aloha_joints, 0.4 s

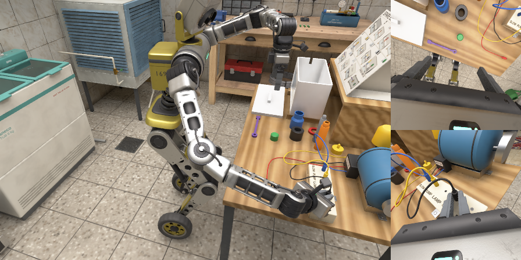R joints 31 56 -30 54 -48 54 -87, 566 -432 62, 70 59 -40, 64 -76 0, 12. L joints 112 4 -91 83 -68 94 -101, 401 -53 286, 0 0 -100, 0 -100 0, 110. Torso joints 343. Base. Camera 233 -1038 727, -14 80 -59, 99 16 -1
[1.956, 0.078, -1.581, 1.443, -1.193, 1.638, -1.765, 1.00, 0.539, 0.973, -0.515, 0.944, -0.839, 0.941, -1.527, 0.11, 0.343, 0.000, 0.000, 0.000]

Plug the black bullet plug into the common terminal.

[1.955, 0.078, -1.581, 1.444, -1.194, 1.637, -1.765, 1.00, 0.545, 0.968, -0.517, 0.930, -0.840, 0.956, -1.537, 0.28, 0.343, 0.000, 0.000, 0.000]
